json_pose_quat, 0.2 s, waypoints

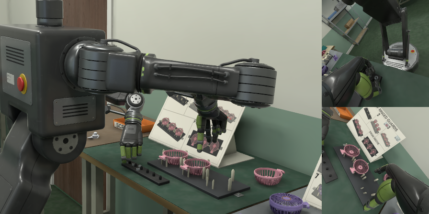R 469 -105 152, 1 -1 -100, 88 48 0, 96, tips 15 -12 123, 24 101 126, 6 106 126, -10 40 66, -21 39 59. L 380 199 11, -1 1 -100, 64 77 0, 11, tips 17 -29 106, 18 -65 108, 6 -44 74, -10 -41 66, -21 -39 60. Base. Camera -434 -1047 555, 60 77 -22, 80 -60 3
{"right": {"position": [0.469, -0.105, 0.152], "rotation": [0.006, 0.509, 0.861, -0.002], "gripper": 0.096, "thumb": [0.015, -0.012, 0.123], "index": [0.024, 0.101, 0.126], "middle": [0.006, 0.106, 0.126], "ring": [-0.010, 0.040, 0.066], "little": [-0.021, 0.039, 0.059]}, "left": {"position": [0.380, 0.199, 0.011], "rotation": [0.005, -0.340, -0.940, -0.003], "gripper": 0.011, "thumb": [0.017, -0.029, 0.106], "index": [0.018, -0.065, 0.108], "middle": [0.006, -0.044, 0.074], "ring": [-0.010, -0.041, 0.066], "little": [-0.021, -0.039, 0.060]}, "base": [0.000, 0.000, 0.000]}

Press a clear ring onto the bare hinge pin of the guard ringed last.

{"right": {"position": [0.469, -0.106, 0.152], "rotation": [0.004, 0.511, 0.860, -0.001], "gripper": 0.095, "thumb": [0.016, -0.011, 0.123], "index": [0.024, 0.105, 0.124], "middle": [0.007, 0.106, 0.126], "ring": [-0.010, 0.040, 0.065], "little": [-0.021, 0.039, 0.060]}, "left": {"position": [0.380, 0.198, 0.008], "rotation": [0.001, -0.337, -0.941, 0.001], "gripper": 0.010, "thumb": [0.017, -0.028, 0.107], "ring": [-0.010, -0.041, 0.067], "little": [-0.021, -0.039, 0.059]}}
